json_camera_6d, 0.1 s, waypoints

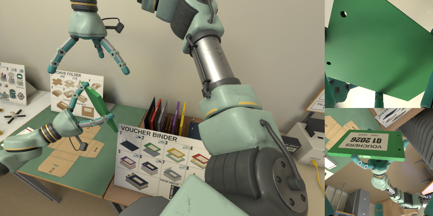R -205 -119 447, -8 84 53, 16 54 -83, 142, tips 0 -109 127, 95 55 129, -94 54 130. L -219 -3 524, 74 -49 46, -15 55 82, 142, tips 0 92 140, 76 -43 142, -81 -46 140. Base. Head -49 40. Camera 723, 0 -76 -65
{"right": {"position": [-0.205, -0.119, 0.447], "rotation": [0.985, -0.021, 0.173, 0.157, 0.538, -0.828], "gripper": 0.142, "thumb": [0.000, -0.109, 0.127], "index": [0.095, 0.055, 0.129], "middle": [-0.094, 0.054, 0.130]}, "left": {"position": [-0.219, -0.003, 0.524], "rotation": [0.651, 0.681, -0.335, -0.150, 0.549, 0.822], "gripper": 0.142, "thumb": [0.000, 0.092, 0.140], "index": [0.076, -0.043, 0.142], "middle": [-0.081, -0.046, 0.140]}, "base": [0.000, 0.000, 0.000], "head": [-0.853, 0.704]}

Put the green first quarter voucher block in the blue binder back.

{"right": {"position": [-0.143, -0.116, 0.433], "rotation": [0.965, 0.264, -0.009, -0.078, 0.251, -0.965], "gripper": 0.142, "thumb": [0.000, -0.110, 0.126], "index": [0.095, 0.055, 0.129], "middle": [-0.095, 0.055, 0.129]}, "left": {"position": [-0.172, -0.035, 0.452], "rotation": [0.573, 0.442, -0.690, 0.342, 0.636, 0.692], "gripper": 0.142, "thumb": [-0.003, 0.069, 0.148], "index": [0.067, -0.039, 0.146], "middle": [-0.057, -0.023, 0.150]}, "base": [0.000, 0.000, 0.000], "head": [-0.844, 0.704]}
